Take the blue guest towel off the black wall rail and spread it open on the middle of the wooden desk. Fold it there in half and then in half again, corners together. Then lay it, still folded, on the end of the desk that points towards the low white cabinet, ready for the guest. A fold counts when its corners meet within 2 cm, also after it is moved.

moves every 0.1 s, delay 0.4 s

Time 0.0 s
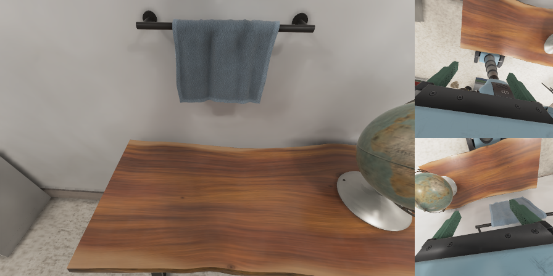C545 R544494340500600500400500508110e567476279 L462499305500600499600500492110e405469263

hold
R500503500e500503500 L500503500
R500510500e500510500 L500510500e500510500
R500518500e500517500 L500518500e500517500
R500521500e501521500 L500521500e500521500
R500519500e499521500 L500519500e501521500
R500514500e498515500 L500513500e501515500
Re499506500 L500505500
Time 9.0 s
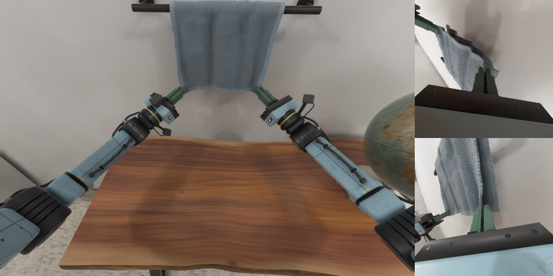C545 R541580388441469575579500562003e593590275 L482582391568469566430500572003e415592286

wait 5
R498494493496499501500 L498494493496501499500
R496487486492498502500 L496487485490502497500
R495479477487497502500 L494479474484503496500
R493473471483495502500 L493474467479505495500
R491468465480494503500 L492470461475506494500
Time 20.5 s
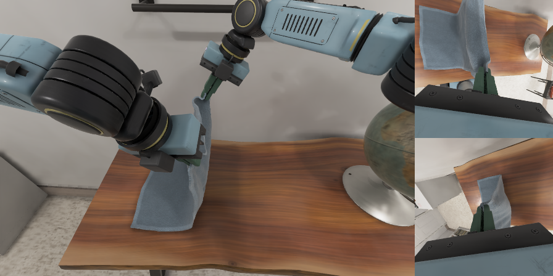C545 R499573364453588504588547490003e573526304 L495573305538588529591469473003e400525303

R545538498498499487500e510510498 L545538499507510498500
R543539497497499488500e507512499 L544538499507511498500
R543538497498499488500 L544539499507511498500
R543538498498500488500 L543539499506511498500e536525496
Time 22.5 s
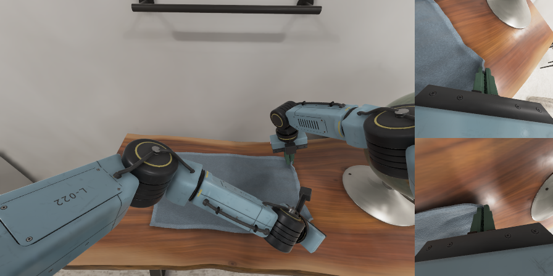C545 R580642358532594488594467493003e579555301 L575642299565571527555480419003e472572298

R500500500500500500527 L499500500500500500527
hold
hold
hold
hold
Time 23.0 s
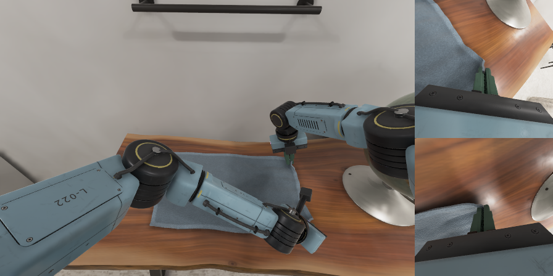C545 R580642358532594488594467493003e579555301 L575642299565571528555481419003e472572298

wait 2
R500490500500500500520 L500491500500500500520
R499480500 L500480500
R495470500501499501500e513473501 L495470501499499501500
R487465501503497502500 L487465501499497501500
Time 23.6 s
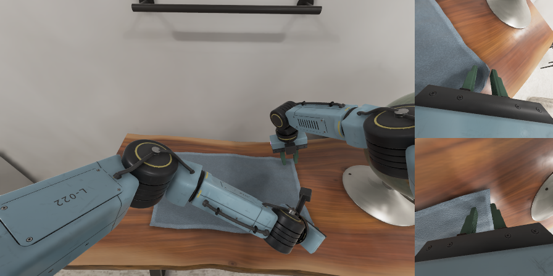C545 R580642358532594488594467493030e579555301 L575642299565571528555481419030e472572298

R471472502506495504500 L471472502498494503500
R456484503508493505500 L455484503496491505500e469486516
R448494504510491506500 L447492504495489505500e465489514
R445499504510491507500 L444497504495488506500e463493511
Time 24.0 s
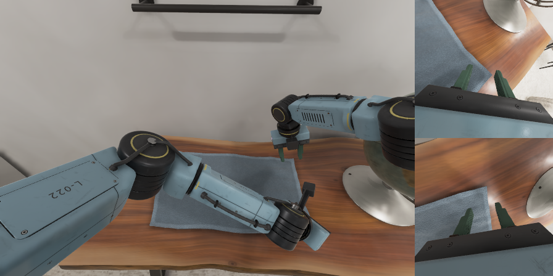C545 R578634358532594489594467494050e583548302 L574634299565571527556480419050e470567302

R446500503510491508500 L444500503495487506500e463495508
R445500504511490508500 L444500503496487506500e463495506
R445500504511490507500 L444500503496488506500e462495504
R445500503511491507500 L443501503495488506500e461494502
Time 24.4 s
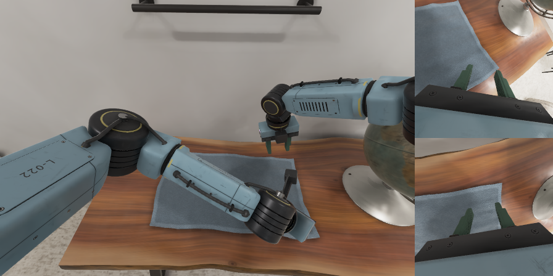C545 R561626360525597504597475501050e584539302 L557625300557576531566480428050e458561308

R445501503511491508500 L443503503495488506500e461495499
R446502504511491508500 L444504503495488506500e461494497
R445504503510491507500 L443505503495488507500e460494495
R444505504511490507500 L444506503495488507500e460494493
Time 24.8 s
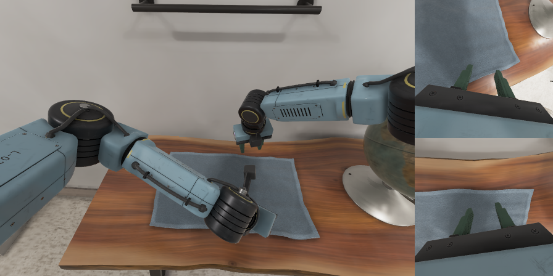C545 R537626362513597523598484512050e578539304 L532625302543583536580483443050e441559311

R444506503511490507500 L444506502495488506500e460493490
R445505503511491507500 L444506502495488506500e459493487
R445505503511491508500 L444506502495488506500e459493484
R446505503511491508500 L446506502496488506500e460493482
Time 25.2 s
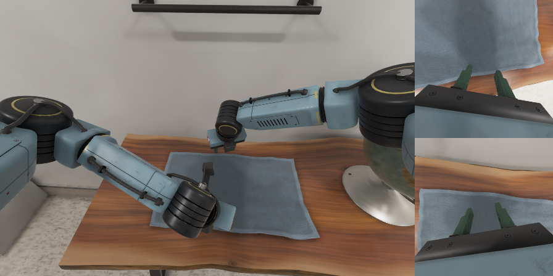C545 R512627363498592539597492523050e568541305 L507626304529589536590487459050e423556310

R451504502510491507500 L451505502496489505500e466491482
R458503502509492506500 L457505501496491505500
R469503502507495504500 L469503501497494504500
R479502501504497503500 L479502501498495503500
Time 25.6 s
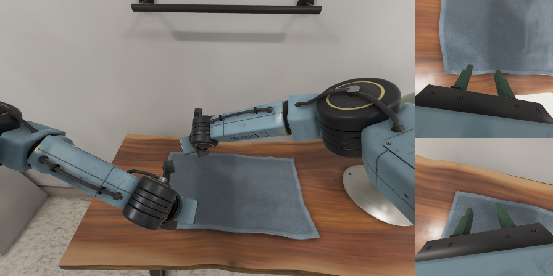C545 R490629364484585551594497535050e555547305 L485628305516593533597492475050e404553304

R490501501 L490501500
L497501500
R501500500501500500500
hold
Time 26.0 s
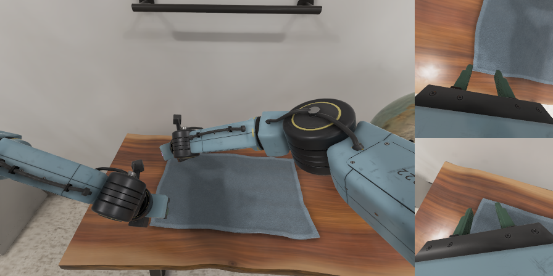C545 R468631365469574559588500547050e544554302 L463630306504596529600499491050e392550297

R500500500
R500501500 L500501500
R501508501 L500509501
R501516502 L500518501
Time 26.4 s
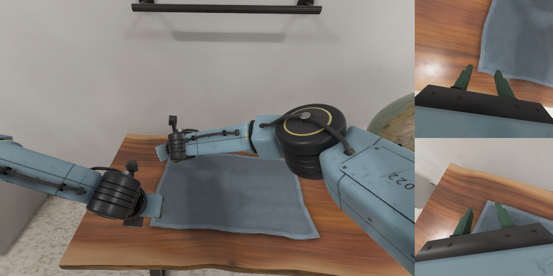C545 R466631366467573560588500548050e542556302 L460631306502596528600500493050e390549295

R502523502 L499525501
R503526502 L498528502
R502522502 L499524502
R501516501 L500518501
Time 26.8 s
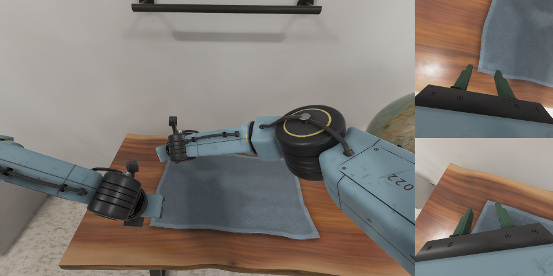C545 R466631366467572561588500548050e542557301 L460631306502596528600500493050e390550296

R500509501 L500511500
R499504501 L499505501
R499501502 L500502501
R500501502 L500502501
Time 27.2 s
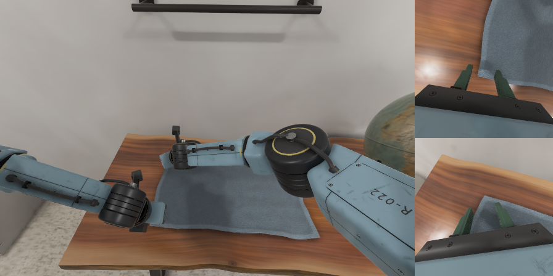C545 R467642367467572561588500548050e538564298 L460644307502596528600500493050e392557295

R500502501 L500502501
R499502501 L500502501
R499502501 L500502500
R499501501 L500502500
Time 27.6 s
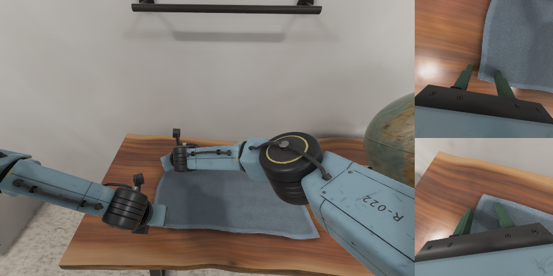C545 R467645367467572561588499548050e536566297 L460647307502596528600500493050e392559295

hold
hold
hold
R500501501
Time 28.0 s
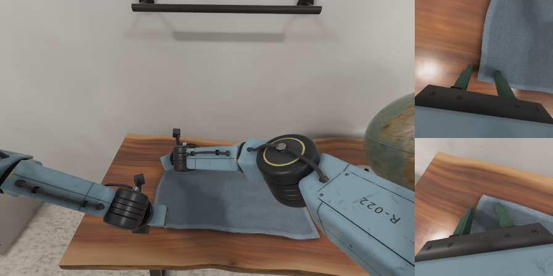C545 R467646368467572561588499548050e535567296 L460648307502596528600500493050e393559295

L500502501
R499502501
R499502502
R499502502
hold
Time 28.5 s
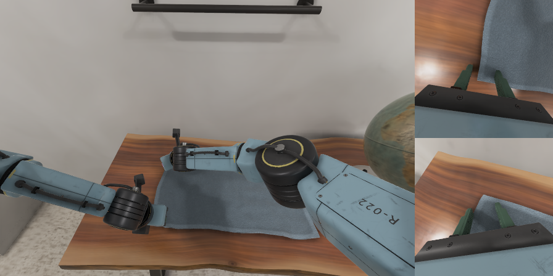C545 R466646368467572561588499548050e535567296 L460648307502596528600500493050e392559295

L499502501
hold
hold
hold
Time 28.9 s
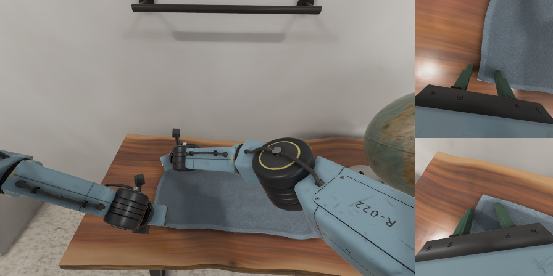C545 R466646369467572561588499548050e533568295 L460648307502596528600500493050e393559295

R500502501
L500503500
hold
R500503501
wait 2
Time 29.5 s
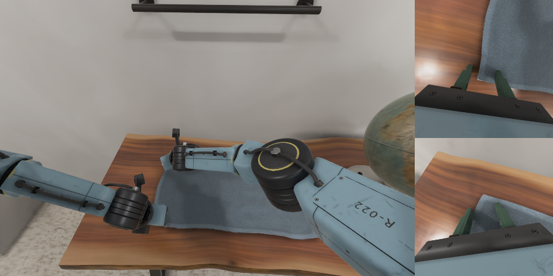C545 R466646369467572561588499548050e533568295 L460648307502596529600500493049e392559295

hold
R500502500499500500490 L499502501500500501460
R500502500499500500490 L499503501500500501460
R500503500500500500490 L499503500500500500460
R500503500500500500490 L498502499500500500490
R500502500499500500490 L498503500500500501493
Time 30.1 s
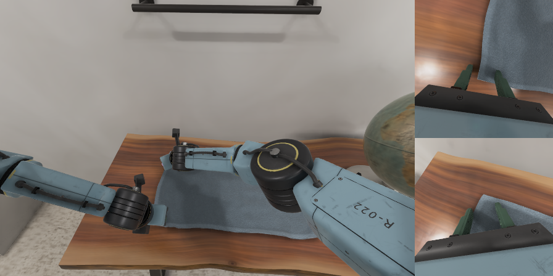C545 R466647369467572561588499548050e533568295 L460648307502596529600500493049e392559295

R500503500499500500490 L500503500499500501494
R500503500500500500490 L501502500499500500491
R500502499500500500490 L499503500500500500495
R500503499500500500490
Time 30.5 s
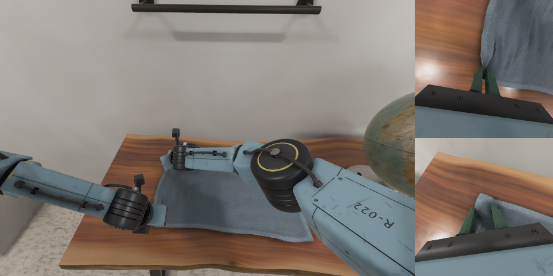C545 R466646369467572561588500548031e533568295 L460648308503596529600499493012e392559295

R501503500499500500494
R501502500499501500494
hold
hold
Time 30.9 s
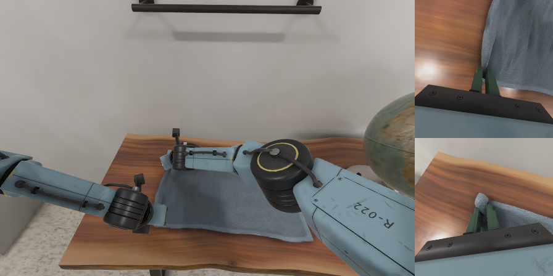C545 R466646369467572561588500548012e533568295 L460648308503596529600499493005e392560295

hold
R500503500500500499490
hold
hold
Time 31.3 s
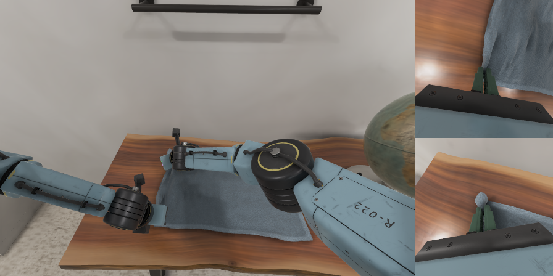C545 R466646369467572561588500548005e533568295 L460648308503596529600499493005e392560295

hold
R505494500498501500500 L503493499
R510484500497502500500e522489512 L508482499500501499500
R516471501497503499500e530481516 L515470499500501497500
R521461501496504499500 L521460498500501496500
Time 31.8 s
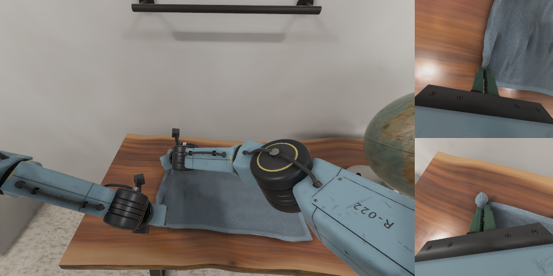C545 R466647369467572561588499548005e533568295 L460648308503596529600499493005e392560295

R528457500495506499500 L527456497500502496500e509482512
R535458500493507498500 L534457497500502495500e516483516
R542462500492508498500 L542462498500502494500e525487519
R547466499492508498500 L547467498501503493500e530490520
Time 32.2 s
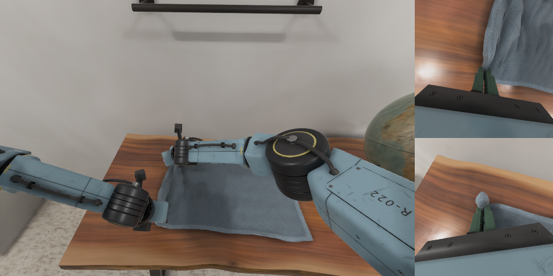C545 R469642368469574559589501546005e541563299 L463643307504596529600498492005e393557295

R551469499492508498500 L549471497501503492500
R552472499491509498500 L551473497501503492500
R554476498491509498500 L553478497501503492500
R555483498491509497500 L554485497501503492500e540500513
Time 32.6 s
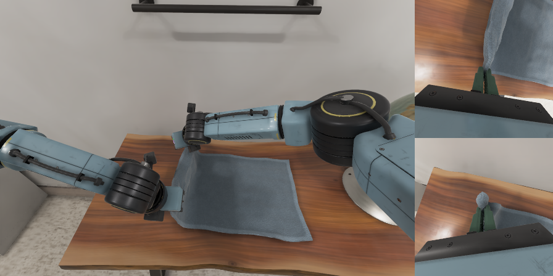C545 R484622368476581554593503537005e557549305 L478622306513595529599490489004e400550302

R556496498491509497500 L555498497500503492500e543507509
R556510498491509498500 L555510498501503492500e542518504
R554521498491509498500 L553522498501502493500e540525500
R551527498492508498500 L550528498501502493500e537526496
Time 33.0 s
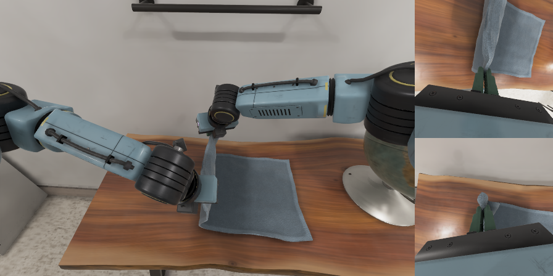C545 R506610367484587546597504524005e575538305 L501610305525592530597479485004e416548310

R550530497493508498500 L549531497501503493500e535527493
R549529498493508498500 L548531497501503493500e534527490
R544527498493507499500 L544529498501503493500e530526488
R539523499494506499500 L538526499501502494500e526521488
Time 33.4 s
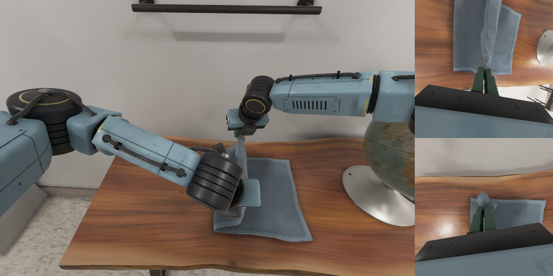C545 R530613366493593535599504511005e588538301 L525613304535589530593469481004e435554312

R528517499496504499500 L527520499501502496500
R519511499498503499500 L518513499500502497500
R509506500499502499500 L509507499500501498500
L502503500
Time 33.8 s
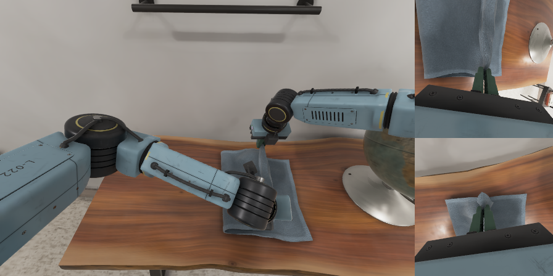C545 R551626364498597525600502499005e595544297 L546626302545584529589460478004e450565308

R499500500
hold
hold
hold
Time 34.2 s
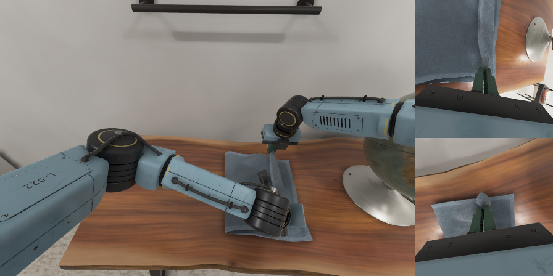C545 R560632364500598521600501494005e597547296 L555632302549582529587456476004e456570305

R507507498500501500500 L506507498499500502500
R514515496499502500500 L514515496498500504500
R520521494499502500500 L520521494498499505500
R522523494499502500500e506508495 L521523493497499506500
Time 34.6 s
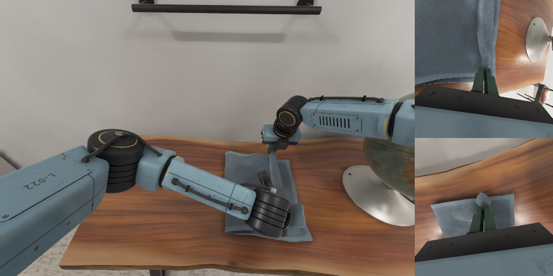C545 R560632364501598521600501494005e597547296 L555632302549582529587456476004e457570305

R519520494499502500500 L518519493498500505500
R514514496500502500500 L513513495499500503500e520501490
R508508498 L507507498499500502500
hold
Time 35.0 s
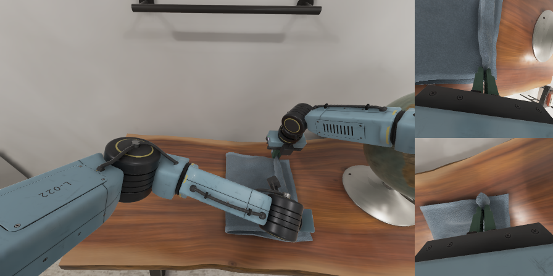C545 R567639362501598519600500492005e599550294 L561639300544586527590461478004e464573301

hold
hold
hold
R500500500500500499525 L500500500500500500525
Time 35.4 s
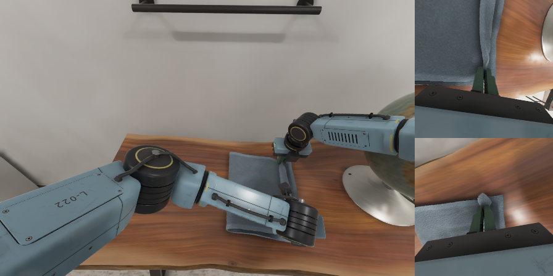C545 R572644360501598519600501490005e601552293 L566644298539588525591465479004e473574297

hold
hold
hold
hold
hold
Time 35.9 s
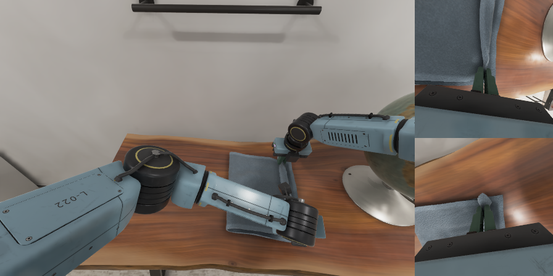C545 R572644360502598519600500490009e600552293 L566644298540588525591465479009e473574297

hold
hold
hold
R500490500500500500520 L500490500500500500521
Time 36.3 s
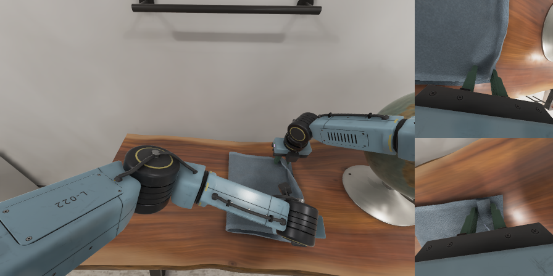C545 R572644360502598519600500490030e600552293 L566644298540588525591465479029e473574297

R500478499500501501500 L499478500
R500467493500505501500 L495468499500505502500
R500464485499510501500 L489464499501510505500
R501472475499518502500 L482473500502517507500e489474517
R501484465499524504500 L477485500503522509500e486474516
R501492461499526504500 L474493500503524510500
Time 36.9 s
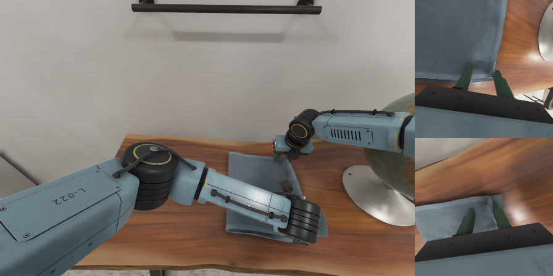C545 R572641360502598519600500490041e602549292 L566641298539588525591465479046e473572298

R501496460498527504500 L474497499502524511500
R501499461498527504500e517497483 L474499500502524511500
R501500461498527504500e516497483 L473500500503525510500
R501501461499527504500 L472501500503525510500
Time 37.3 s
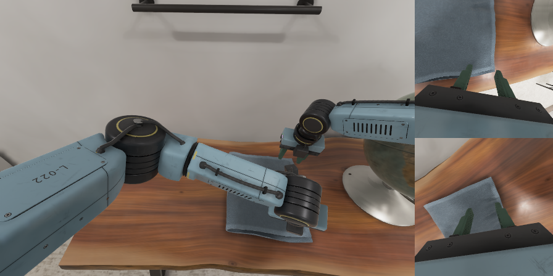C545 R572628349503598518594504465050e612542286 L559628298536591519586475456050e467561305

R500502461499527503500 L473502500503524511500
R500503461498527504500 L473503501503525511500
R501505461498527504500 L473505501502525511500
R501506461499527504500 L472506501502524511500
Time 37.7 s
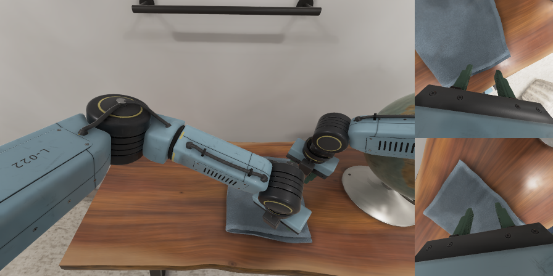C545 R572627332503599515571508430050e620540278 L547627298527596511566490426050e461554309

R500506462499526504500 L473506501503524510500e496487503
R500506464498524503500 L475506501503523510500
R500505469498522503500e507502486 L479504502503520509500
R500503477499517503500 L484503501502515506500
